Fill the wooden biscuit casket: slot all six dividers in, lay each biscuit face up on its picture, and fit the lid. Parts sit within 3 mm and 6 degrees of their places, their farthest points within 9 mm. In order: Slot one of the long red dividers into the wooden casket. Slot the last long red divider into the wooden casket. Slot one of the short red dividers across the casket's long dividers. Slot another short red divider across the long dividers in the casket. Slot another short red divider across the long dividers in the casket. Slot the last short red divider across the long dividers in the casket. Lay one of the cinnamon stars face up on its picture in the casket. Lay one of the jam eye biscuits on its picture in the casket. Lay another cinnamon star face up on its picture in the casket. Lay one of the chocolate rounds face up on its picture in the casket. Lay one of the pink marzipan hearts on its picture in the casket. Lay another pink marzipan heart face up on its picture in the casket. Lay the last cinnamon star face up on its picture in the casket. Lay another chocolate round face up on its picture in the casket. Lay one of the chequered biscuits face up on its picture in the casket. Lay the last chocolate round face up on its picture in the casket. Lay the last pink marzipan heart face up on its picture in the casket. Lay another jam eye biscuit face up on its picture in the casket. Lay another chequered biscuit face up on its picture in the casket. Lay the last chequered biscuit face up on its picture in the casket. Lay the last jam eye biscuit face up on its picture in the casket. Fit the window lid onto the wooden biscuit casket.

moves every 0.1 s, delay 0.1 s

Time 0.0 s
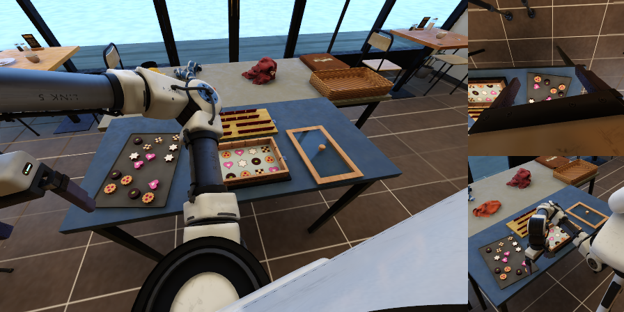C550 R422573277501600500406501465110e478556333 E479549

hold
B502497494
B506489480
B512479462
B516471449
B517469446
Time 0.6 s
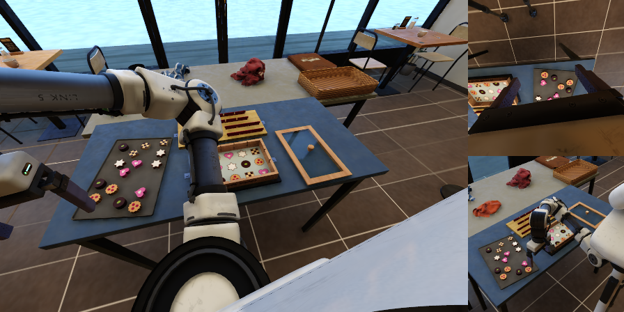C550 R422573277501600501406501465110e474556331 E479549

B515473453
B510482469
hold
hold
hold
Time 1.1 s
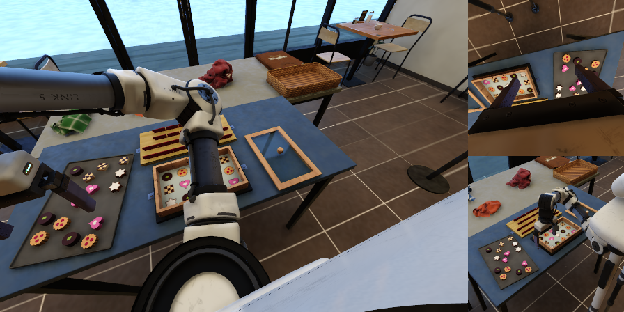C550 R422573276501600500406501465110e478556333 E479550

hold
hold
hold
hold
E505501
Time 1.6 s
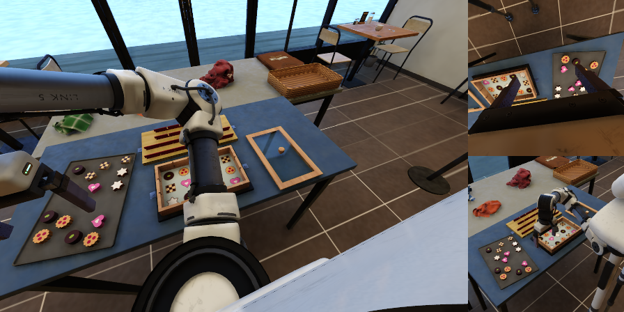C550 R422573277501600500406501465110e478556333 E479549

E526503
E554505
E577507
E581508
E561506
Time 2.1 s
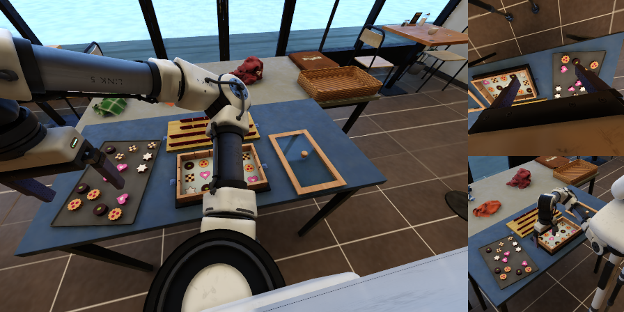C551 R433573291501600500401501484110e499556335 E490551

hold
hold
hold
hold
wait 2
R507504510500504500460e520493493
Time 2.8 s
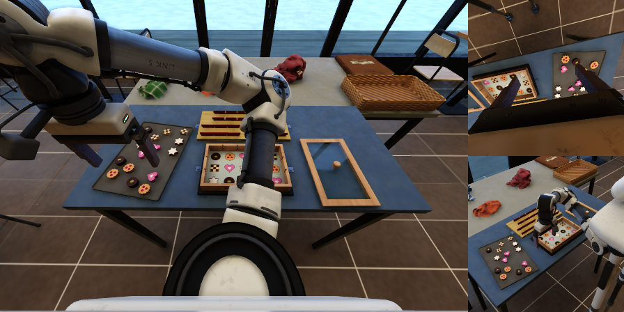C552 R444572301501600500400501501110e517555333 E500552

R514509522500510500460e540486485
R522514535500515500460e556479475
R526517542500518500500e557477469
R529520547501520500460e552484469
R530520547501520500460e540498477
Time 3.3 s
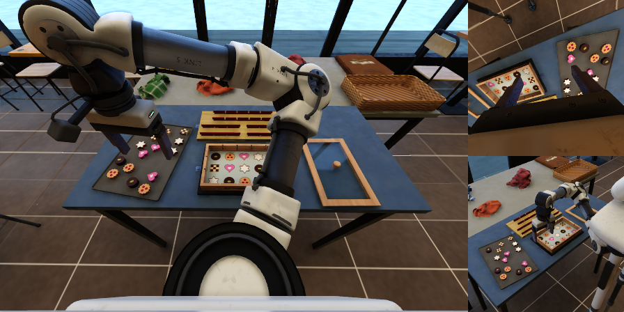C552 R453579315501600499403501523082e540547321 E500552

R530519547501520500460
R529519547500520500460
R529520546501520500460
R529520546501520500500
R529519546501520500500
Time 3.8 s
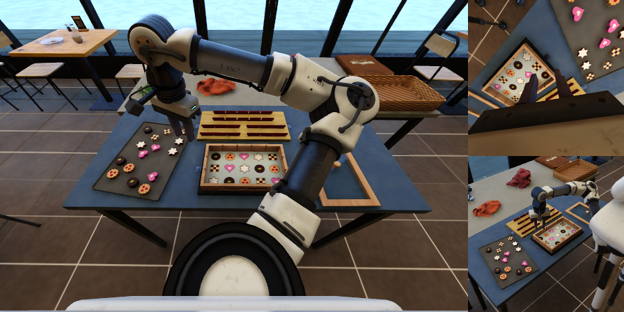C552 R467588336501600499415501552026e551551316 E500552

R529519546500520500500
R529520546501520500500
R529520546501520500500
R529519546501520500500
R529519546501520500500
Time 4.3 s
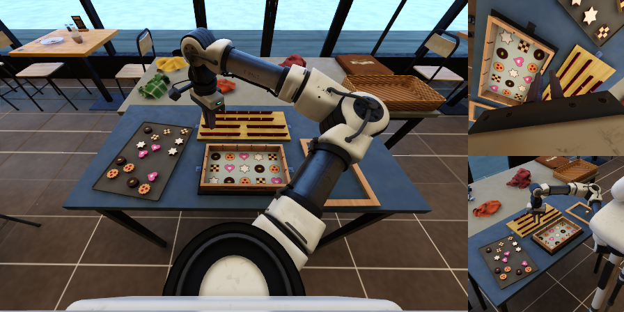C552 R482598359500600500438501578015e557557313 E500552

R529519546501520500500
R529519546501520500500
R528520546500520500500
R528520547501520499500
R528519546501520499500
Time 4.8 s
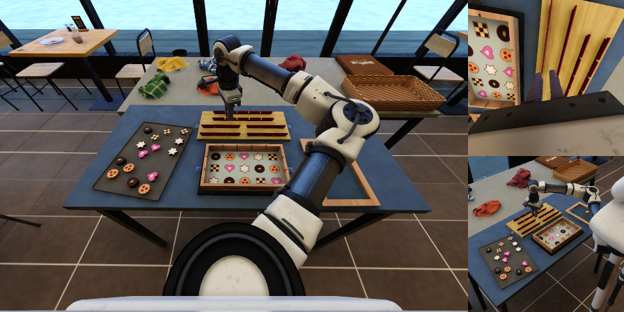C552 R499608384500600499472501596015e555563317 E500552

R526519544501519500500
R522520538501517500500
R517519530501513500500
R509516518501507500500
R503513508501503500500
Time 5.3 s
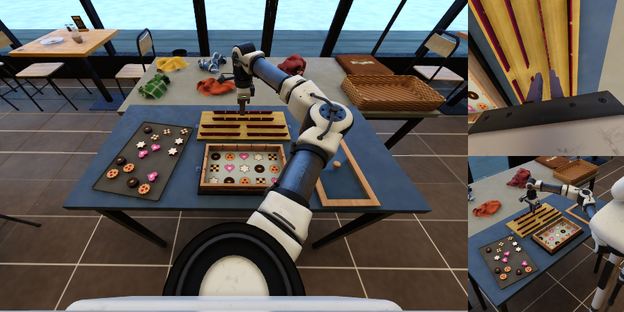C552 R510617402500600500499500600015e549566321 E500552

R499508502
R499503500
hold
hold
hold
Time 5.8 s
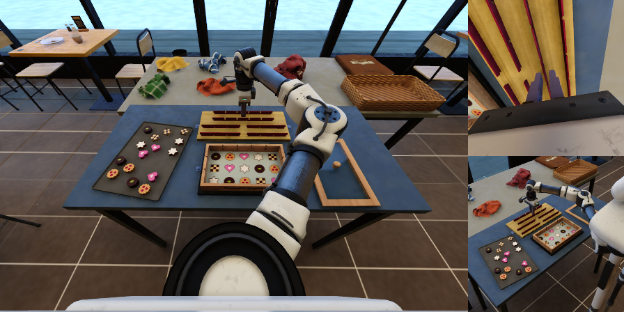C552 R511621404500600500502500600015e549568322 E500552

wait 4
R499508498499500500500
R499516497498501501500
R500518497
R501513499
R500507499
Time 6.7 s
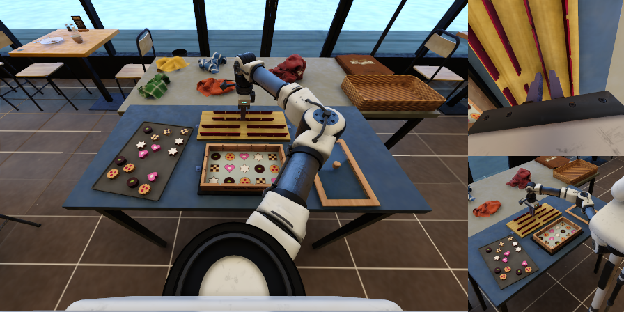C552 R510626403499600499503501600015e549571322 E500552

hold
hold
R500500500500500500485
hold
hold
hold
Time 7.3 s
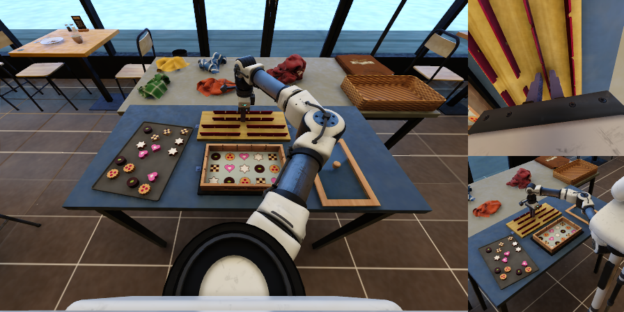C552 R510628403499600499503501600004e549572322 E500552

hold
hold
R500487500
R500474499
R500465491
R500467479
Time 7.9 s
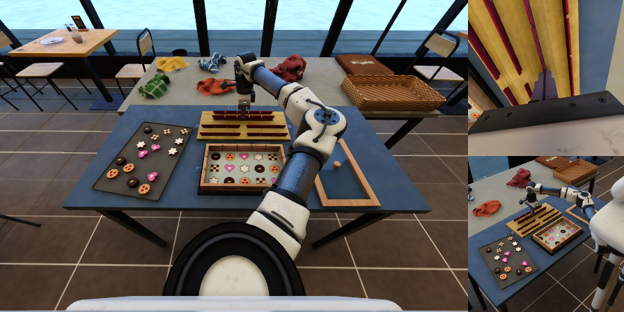C552 R510623402500600499503501600002e549569322 E500552

R500476462
R500487449
R500496442
R500499441
R499500441
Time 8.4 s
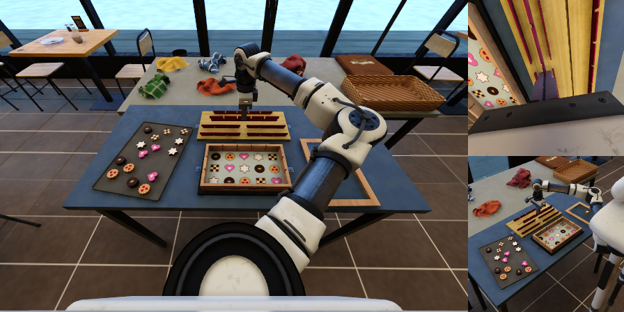C552 R510613383500600500503500600002e562563310 E500552

R499500440
R500500440
R500500440499500501500e523503465
R500500441
R499501443
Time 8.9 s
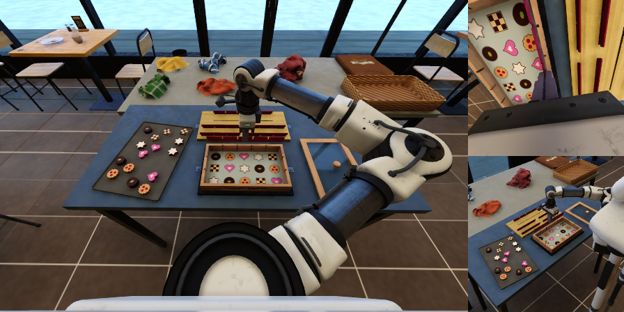C552 R510612354500600500503500600002e575562293 E500552

R499503449
R499507458
R500510474
R500512488
R500508497
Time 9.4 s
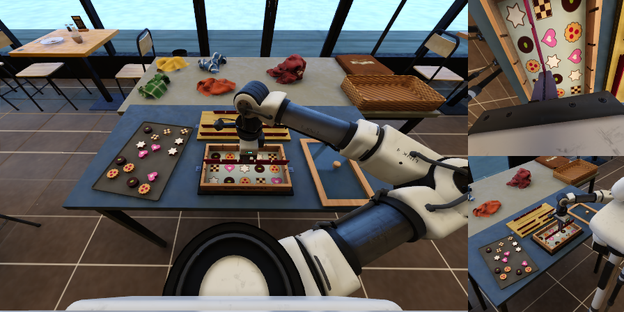C552 R509615331500600499503501600002e582564278 E500552

hold
R500500500
hold
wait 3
R499507499
R498513498500499500500
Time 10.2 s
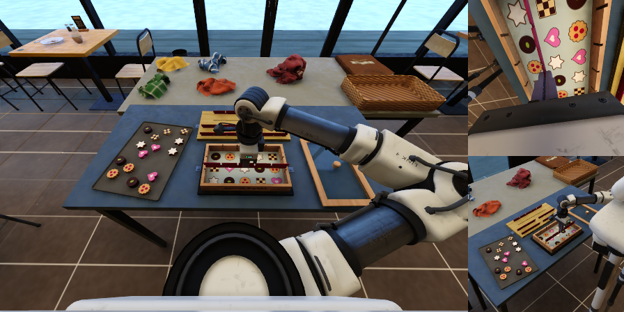C552 R509617330500600499503501600002e582565278 E500552

R498516498
R499513499
R500508500500499500500
R500503500
R501501500501501500500
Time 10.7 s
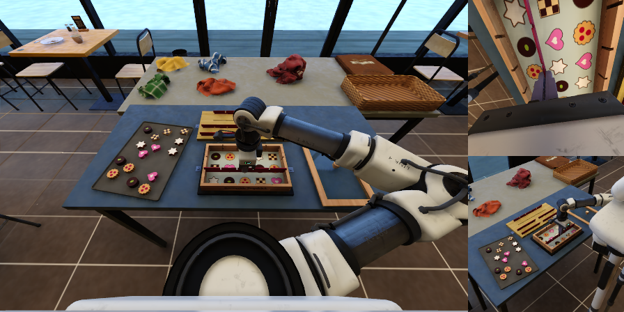C552 R509623329500600499501501600002e582567278 E500552

R500502500500502500500
R500507500500501500500
R500512500500499500500
R500513500
R500509500
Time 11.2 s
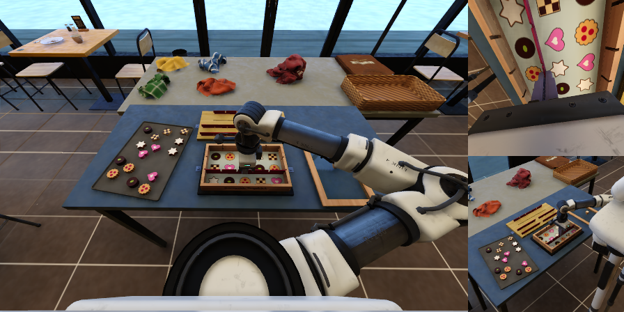C552 R509627330500600499502501600002e583569278 E500552

R500505500
hold
R500502500
hold
hold
R500502500500500501513
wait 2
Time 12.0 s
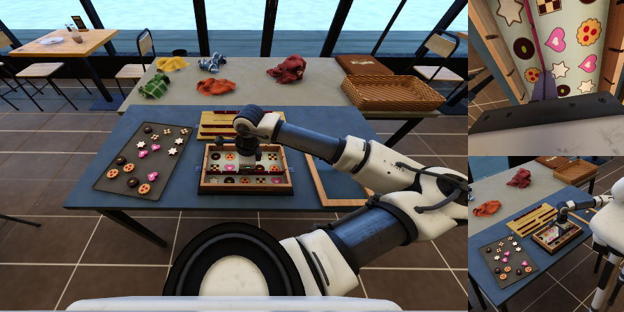C552 R509628330500600499502501600009e583570278 E500552

hold
R500500500500500500500
hold
hold
hold
R500486500
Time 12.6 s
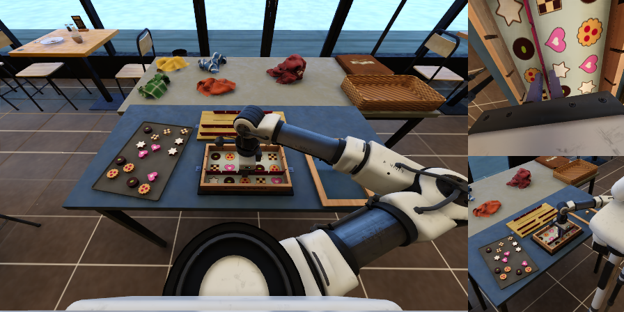C552 R509628329500600499502501600015e583570278 E500552

R500474503
R500467516
R500470532
R500481547
R501492554
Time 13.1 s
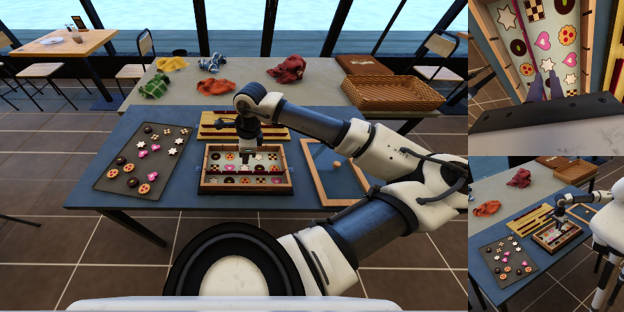C552 R509615341500600499502501600015e579563285 E500552

R501500557
R501501558
R501502558
R501502558
R501502558500501499500
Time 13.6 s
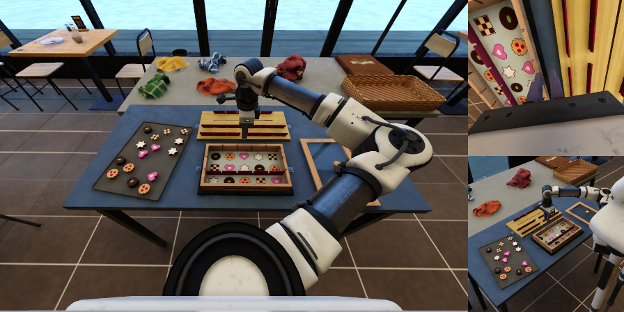C552 R510615366499600499502501600015e571563299 E500552

R501502558
R501502559
R501502559
R501502558
R502503556
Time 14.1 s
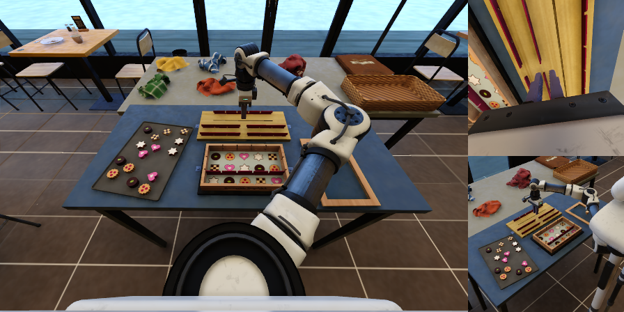C552 R510615396499600498503502600015e555564316 E500552

R502506549
R501509540
R501511525501500499500
R501512512
R501509503
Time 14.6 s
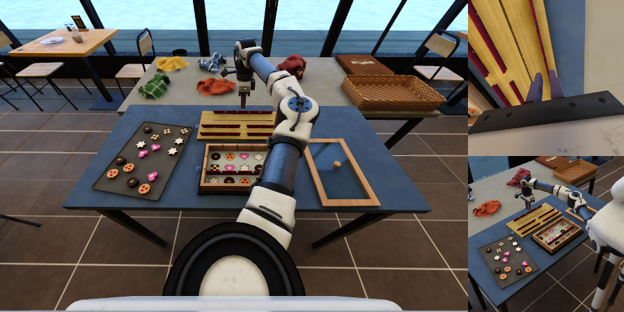C552 R511619415499600498503502600015e536567329 E500552

hold
hold
hold
hold
R500510500
R499519499501499500500
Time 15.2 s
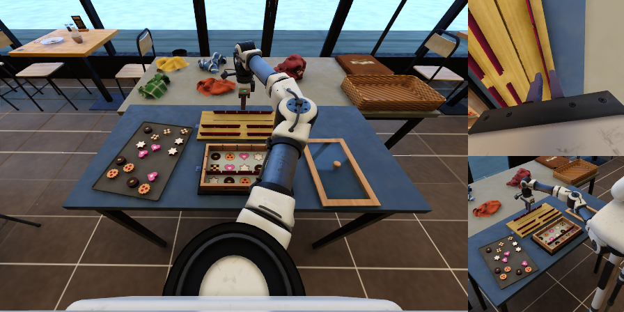C552 R511621415500600499503501600015e536569330 E500552

R499521499
R499515500
R500508500
hold
hold
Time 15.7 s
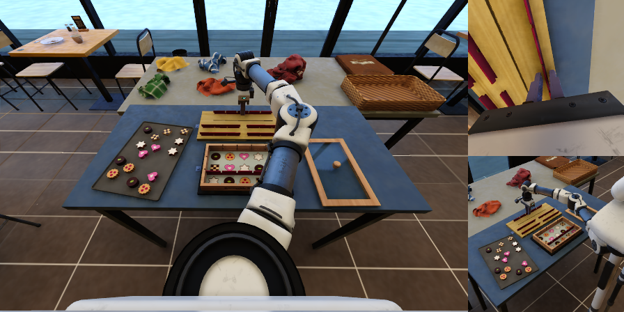C552 R511628415500600499502501600015e537572329 E500552

R500500500500500500485
hold
hold
hold
hold
hold
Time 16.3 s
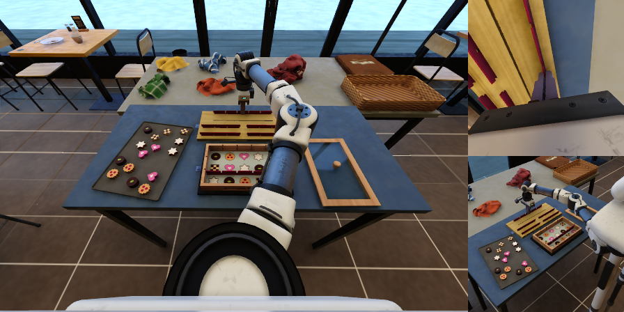C552 R511628415500600499502501600002e537572329 E500552

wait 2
R500487500
R500474499
R499465491
R499467479
R500476463
R501487450e545494471
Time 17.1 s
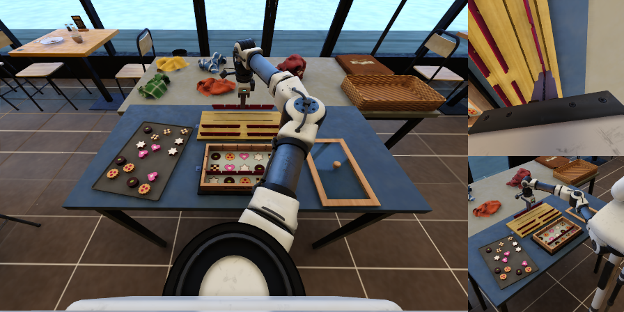C552 R510616411500600500502500600002e540566327 E500552

R500496443
R499499441
R499500441499500501500
R499500441
R500500441
